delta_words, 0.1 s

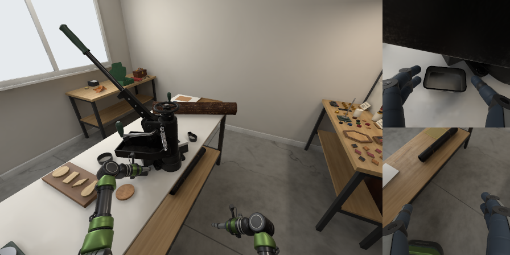R 187 842 460, -8 80 59, 97 -6 22, 126, tips 0 -75 146, 12 74 147, -12 74 147. L -291 683 671, 0 67 74, 100 0 0, 96, tips 0 57 146, 12 -56 147, -12 -56 147. Base. Camera 1626, 0 52 85, 100 0 0

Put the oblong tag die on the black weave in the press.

L down 20 away 2 tipaway 0 close 7t500496500i500504500m500504500 B500500500
